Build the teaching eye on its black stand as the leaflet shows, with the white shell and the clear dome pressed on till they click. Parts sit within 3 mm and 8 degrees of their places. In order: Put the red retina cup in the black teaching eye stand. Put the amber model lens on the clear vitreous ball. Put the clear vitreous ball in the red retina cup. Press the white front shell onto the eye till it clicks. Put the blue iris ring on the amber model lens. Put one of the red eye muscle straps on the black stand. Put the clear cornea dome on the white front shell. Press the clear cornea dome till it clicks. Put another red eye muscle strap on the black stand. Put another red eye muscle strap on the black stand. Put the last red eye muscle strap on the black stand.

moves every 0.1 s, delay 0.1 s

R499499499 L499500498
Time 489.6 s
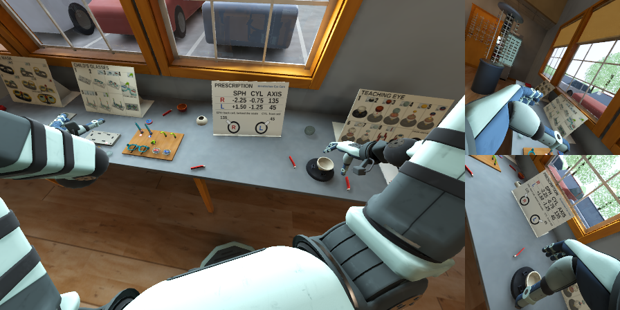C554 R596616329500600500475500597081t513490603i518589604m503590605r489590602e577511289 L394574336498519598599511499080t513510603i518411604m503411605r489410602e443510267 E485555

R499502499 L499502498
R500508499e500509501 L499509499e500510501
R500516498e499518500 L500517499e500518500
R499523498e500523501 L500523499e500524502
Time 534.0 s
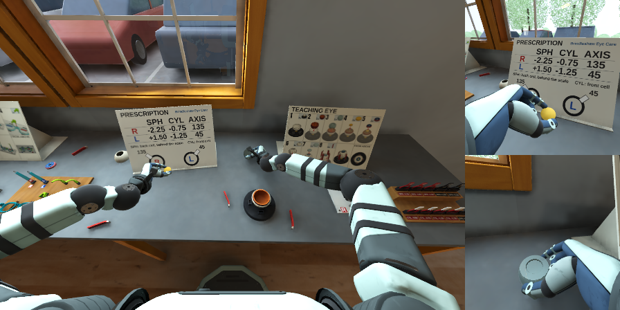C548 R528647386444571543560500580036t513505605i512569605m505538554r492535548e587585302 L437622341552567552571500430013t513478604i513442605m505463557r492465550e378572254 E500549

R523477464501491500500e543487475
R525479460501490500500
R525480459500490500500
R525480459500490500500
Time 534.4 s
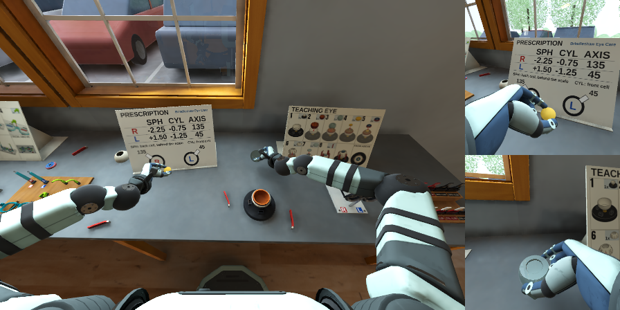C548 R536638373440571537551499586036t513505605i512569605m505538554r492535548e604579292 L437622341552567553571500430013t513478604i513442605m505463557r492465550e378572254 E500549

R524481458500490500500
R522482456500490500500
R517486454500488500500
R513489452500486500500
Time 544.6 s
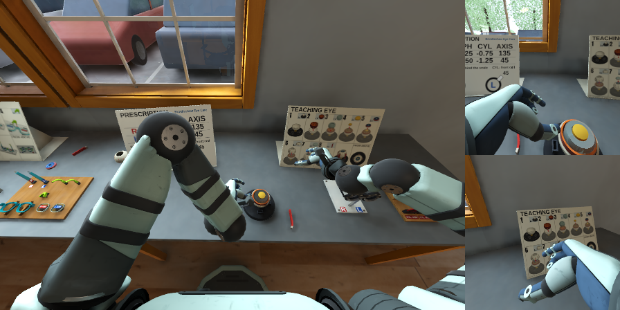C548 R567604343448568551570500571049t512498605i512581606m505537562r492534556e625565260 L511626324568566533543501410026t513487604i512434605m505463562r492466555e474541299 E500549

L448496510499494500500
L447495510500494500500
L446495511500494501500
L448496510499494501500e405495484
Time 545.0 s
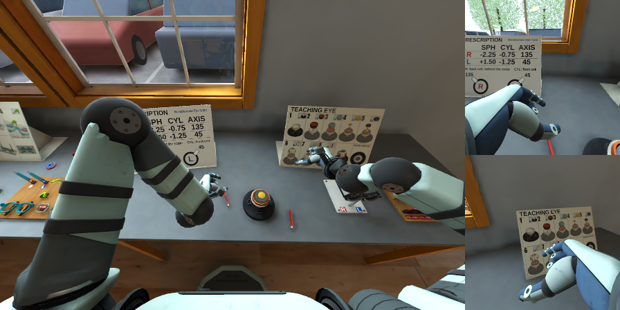C548 R568604343448568551571500571049t512498605i512581606m505537562r492534556e625565260 L489625329564567539551501414026t513487604i512434605m505463562r492466555e452536301 E500549

L450496509499494500500e410497471
L452494509500494500500e415506462
L451493510500495500500
L449494510499495501500
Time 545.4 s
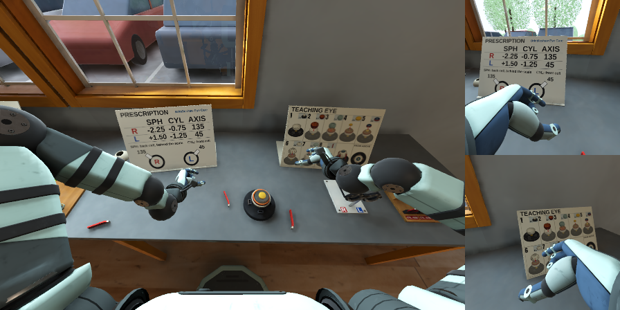C548 R568604343448568551570500571049t512498605i512581606m505537562r492534556e626565259 L468623334559567544560500420026t513487604i512434605m505463562r492466555e414535290 E500549

L448495511499494501500
L448496511500493501500
L450498511500492500500
L465499507499493500500
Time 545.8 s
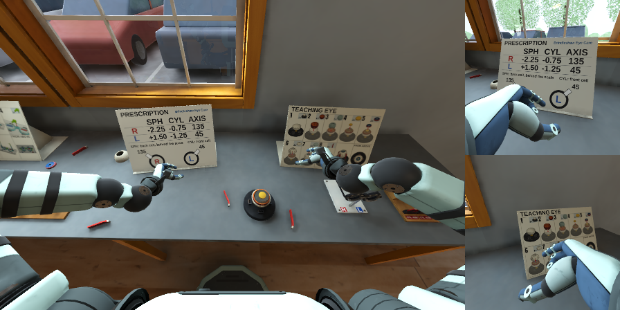C548 R568604343448568551570500571049t512498605i512581606m505537562r492534556e626565260 L446621339555568549566500425026t513487604i512434605m505463562r492466555e391542271 E500549

L485499502
hold
hold
hold
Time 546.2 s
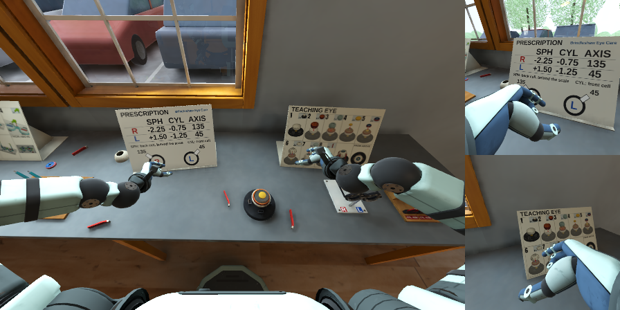C548 R568604343448568551571500571049t512498605i512581606m505537562r492534556e626565260 L437621341552569551571499429026t513487604i512434605m505463562r492466555e387544265 E500549

hold
R499499499
R498499499
hold
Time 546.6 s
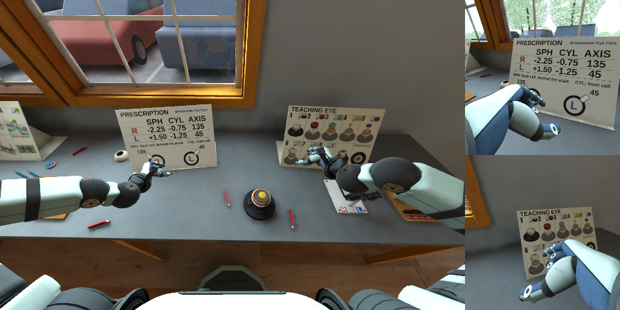C548 R568604343448568551571500571049t512498605i512581606m505537562r492534556e626565260 L437621341551569551571499429026t513487604i512434605m505463562r492466555e387543266 E500549

hold
R500499499
hold
B498501500
B490507500
B477515500
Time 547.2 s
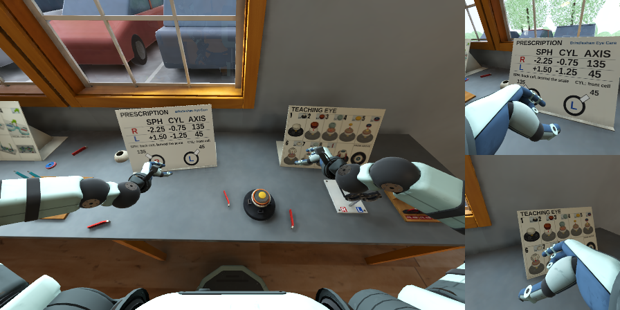C548 R567604343448568551570500571049t512498605i512581606m505537562r492534556e625565260 L437621341551569551571499429026t513487604i512434605m505463562r492466555e387543265 E500549

B465523499
B456529499
B453531499
B454530500
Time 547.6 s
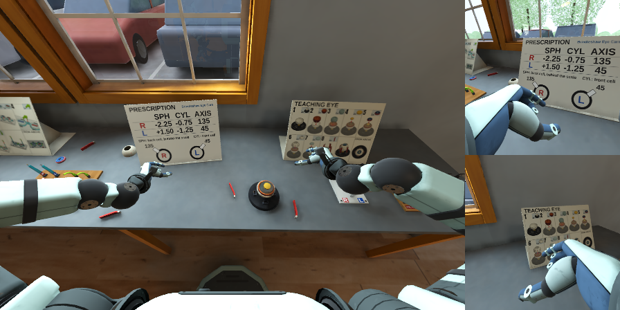C548 R567604342448568551570500571049t512498605i512581606m505537562r492534556e625564259 L437621340551569551571500430026t513487604i512434605m505463562r492466555e386544264 E500549

B461525500
B471519500
B485510499
B496504500
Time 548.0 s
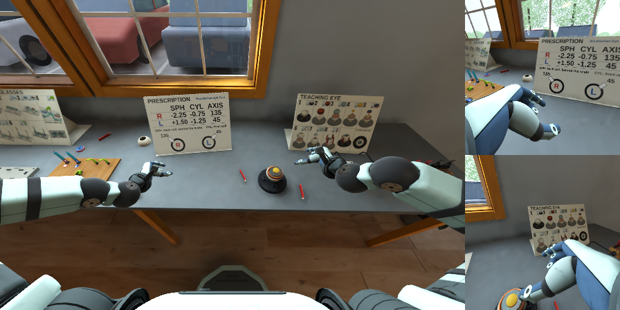C548 R568603344448568552571500571049t512498605i512581606m505537562r492534556e627565262 L437621342552568551571499429026t513487604i512434605m505463562r492466555e389544267 E500549

B501506500
B501512500
B500519500
B500525500
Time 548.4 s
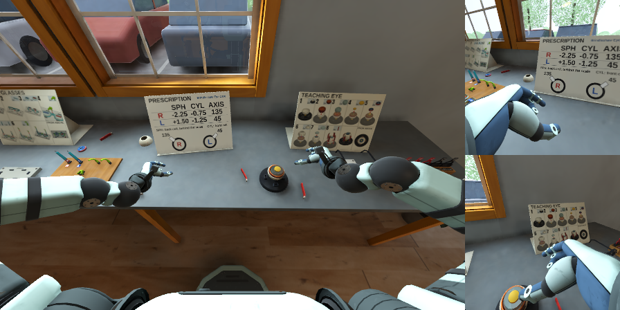C548 R567605343448568551571501571049t512498605i512581606m505537562r492534556e624565260 L436621341551569551571500429026t513487604i512434605m505463562r492466555e386543265 E500549

B500531500
B500537500
B500542500
B500546500
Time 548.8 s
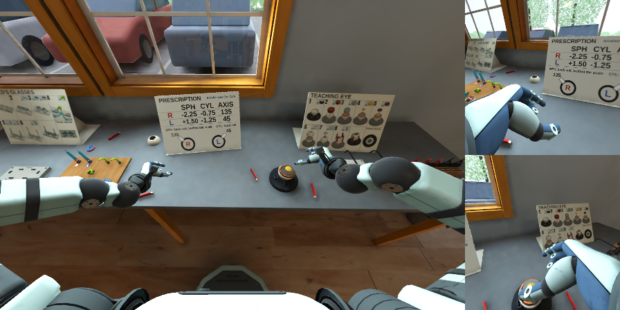C548 R567604343448568551570500571049t512498605i512581606m505537562r492534556e625565261 L437621341551569551571500430026t513487604i512434605m505463562r492466555e387544266 E500549

B500551500
B500557500
B500561501
B500564501
